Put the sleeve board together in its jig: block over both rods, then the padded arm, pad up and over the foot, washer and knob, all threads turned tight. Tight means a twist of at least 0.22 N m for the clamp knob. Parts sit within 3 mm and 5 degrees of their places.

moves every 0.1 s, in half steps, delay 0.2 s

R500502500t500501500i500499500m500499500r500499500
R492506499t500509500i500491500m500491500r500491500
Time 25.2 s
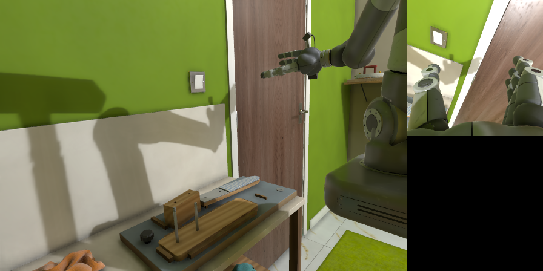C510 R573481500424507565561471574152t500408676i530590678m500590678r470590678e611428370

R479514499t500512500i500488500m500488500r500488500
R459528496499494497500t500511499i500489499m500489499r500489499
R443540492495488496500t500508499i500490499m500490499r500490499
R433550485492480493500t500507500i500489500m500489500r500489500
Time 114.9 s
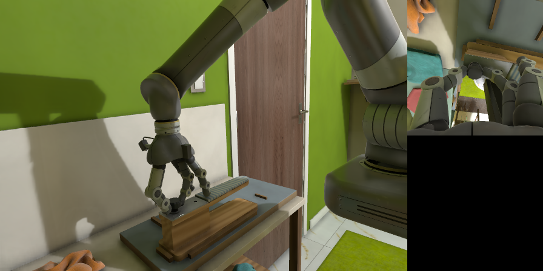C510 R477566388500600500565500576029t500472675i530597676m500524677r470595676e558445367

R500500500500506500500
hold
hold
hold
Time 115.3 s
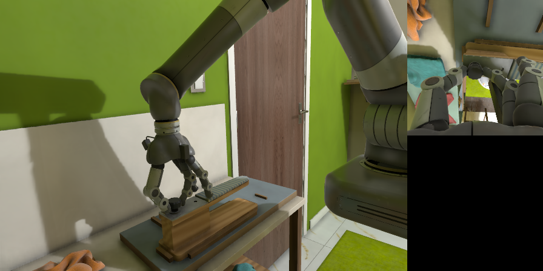C510 R477566389500600500569500572029t500472675i530597676m500524677r470595676e558446366

hold
R502498501
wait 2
Rt500511497m500483495
R500496500t500501500m500499500
R500494500t500499500m500501500
R500494500t500498500m500502500
R502486501501500503500t500497499m500503499
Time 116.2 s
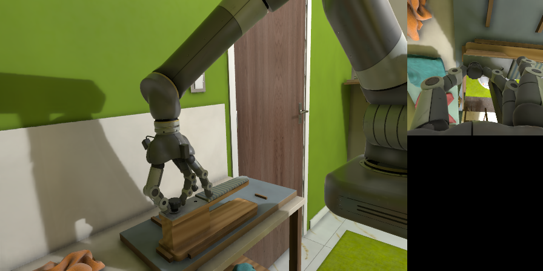C510 R477565389500600500569500572033t500470676i530597676m500527678r470595676e558445366

R503478499504496508500t500492500i500508496m500508500r500509496
R505472498507488515500t500483500i500516491m500517500r500519490
R504466499511482523500t500477501i500520487m500523501r500518490
R504464499512480526500t500473500i500515489m500527500r500516489
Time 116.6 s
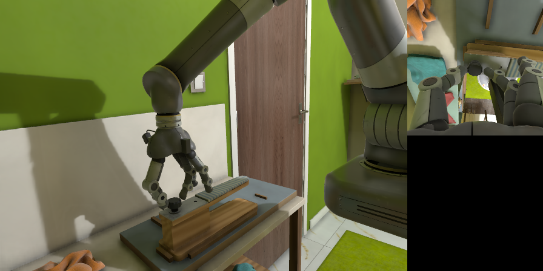C510 R478560388494600503566502575049t500463676i530605672m500535678r470603672e564442366

R504464499512478526500t500477500i500510492m500523500r500513490
R504466499510478525500i500509492
R503466499508480526500i500508493r500506495
R504466501507480528500t500496500
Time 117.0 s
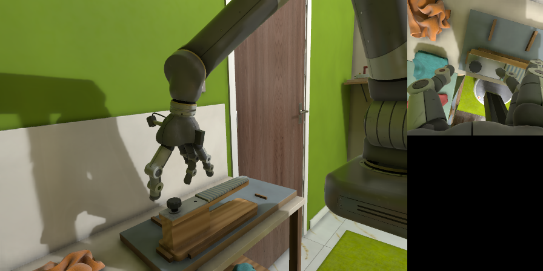C510 R478552388474596509552507585104t500436676i530620662m500563678r470622659e579434370

R504466501507480528500
R504466501505480527500r500501499
R502466501503480527500
R502468501501482526500
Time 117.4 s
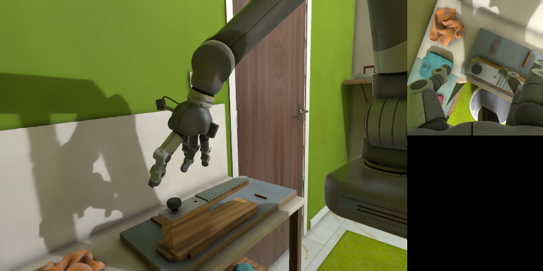C510 R478544388453588507536512593109t500433676i530623659m500565678r470624657e593429378

R504472501503484522500
R502478501502490513500
R500486500500496506500
R497494501499498502500
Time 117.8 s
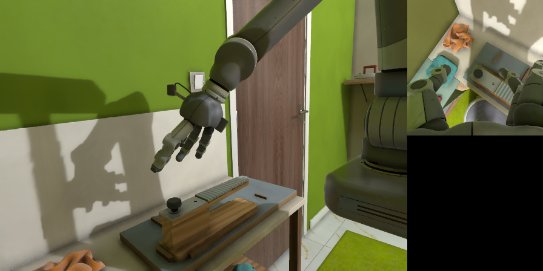C510 R479537388439579502523515596109t500433676i530623659m500565678r470624657e603428386

hold
hold
hold
hold
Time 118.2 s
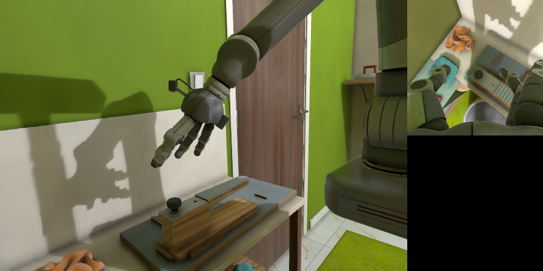C510 R478536388439579502522515596109t500433676i530623659m500565678r470624657e603428387

hold
R499504502
hold
R498504499
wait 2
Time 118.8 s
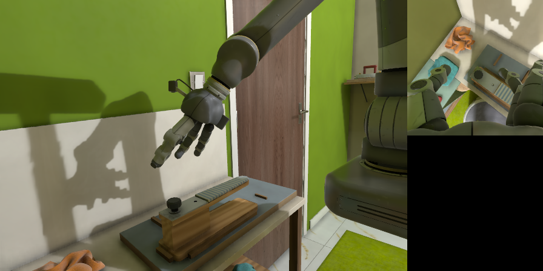C510 R478536389439579502522515596109t500433676i530623659m500565678r470624657e603428387

hold
hold
hold
hold
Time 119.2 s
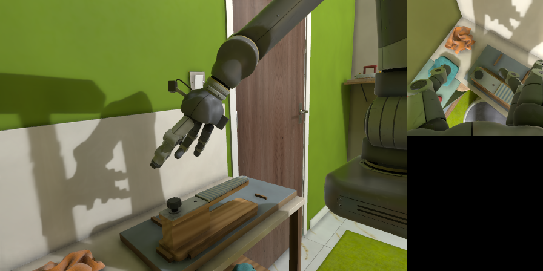C510 R478536388439579502522515596109t500433676i530623659m500565678r470624657e603428387

hold
hold
hold
hold
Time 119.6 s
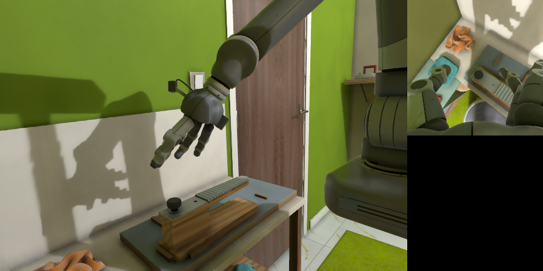C510 R478536388439579502522515596109t500433676i530623659m500565678r470624657e603428387

done
